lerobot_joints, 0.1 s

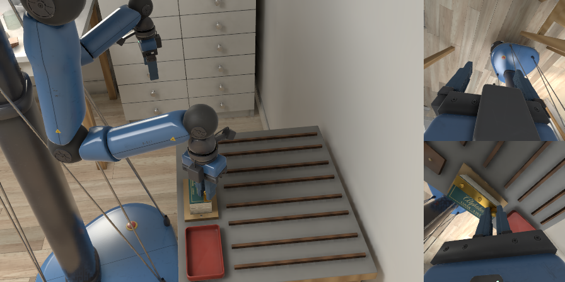R joints 23 -17 126 0 -110 117, 303 -310 74, 0 0 -100, 64 -77 0, 14. L joints 18 -21 133 0 -111 -18, 281 280 90, 0 0 -100, 0 -100 0, 94. Torso joints 720. Base. Camera 142 -1017 880, 19 73 -66, 95 -29 -5
{"right_j1.pos": 22.9, "right_j2.pos": -16.7, "right_j3.pos": 126.4, "right_j4.pos": 0.0, "right_j5.pos": -109.9, "right_j6.pos": 117.0, "right_grip.pos": 15, "left_j1.pos": 17.8, "left_j2.pos": -21.5, "left_j3.pos": 132.8, "left_j4.pos": 0.0, "left_j5.pos": -111.3, "left_j6.pos": -17.8, "left_grip.pos": 100, "t1.pos": 719.7, "forward.pos": 0.0, "left.pos": 0.0, "turn_left.pos": 0.0}

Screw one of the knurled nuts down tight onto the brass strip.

{"right_j1.pos": 23.0, "right_j2.pos": -16.7, "right_j3.pos": 126.5, "right_j4.pos": 0.1, "right_j5.pos": -110.0, "right_j6.pos": 146.5, "right_grip.pos": 22, "left_j1.pos": 17.8, "left_j2.pos": -21.5, "left_j3.pos": 132.8, "left_j4.pos": 0.0, "left_j5.pos": -111.3, "left_j6.pos": -17.8, "left_grip.pos": 100, "t1.pos": 719.8, "forward.pos": 0.1, "left.pos": 0.0, "turn_left.pos": 0.0}
